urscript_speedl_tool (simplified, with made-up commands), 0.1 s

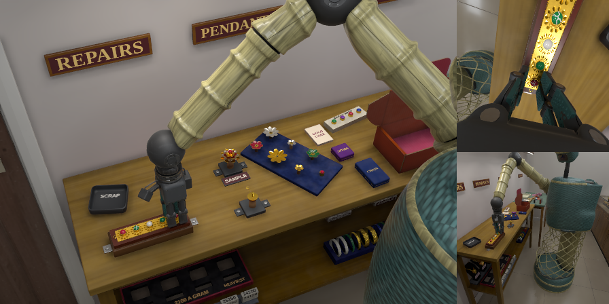R -144 1033 842, 1 100 0, -38 0 93, 26. Base. Camera 1095, 0 70 72, 100 1 0

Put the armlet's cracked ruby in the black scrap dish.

speedl(in_tool([0.000, 0.000, 0.000, 0.00, 0.00, 0.00]), a=5)
rq_move(255)
set_base([0.000, 0.000, 0.00])
